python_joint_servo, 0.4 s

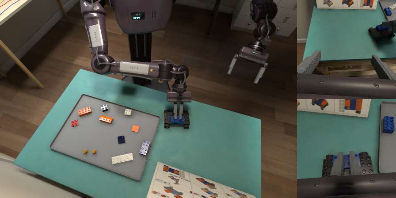R joints 52 5 -76 83 -23 -88 -73, 578 75 76, 76 -17 -63, -23 -97 -1, 12. L joints 22 113 -43 114 -12 25 -96, 493 392 200, 61 -46 -64, -61 -80 0, 110. Torso joints 680. Base. Camera 883 -130 807, -50 10 -86, 20 98 0
right.servo_j([0.913, 0.084, -1.324, 1.451, -0.400, -1.542, -1.270])
right.gripper.move(0.012)
left.servo_j([0.378, 1.972, -0.755, 1.985, -0.213, 0.441, -1.678])
left.gripper.move(0.110)
torso.move(0.680)
base.move(0.000, 0.000, 0.000)

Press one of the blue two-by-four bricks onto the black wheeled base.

right.servo_j([0.897, 0.083, -1.346, 1.413, -0.393, -1.504, -1.255])
left.servo_j([0.372, 1.965, -0.748, 1.979, -0.219, 0.441, -1.680])
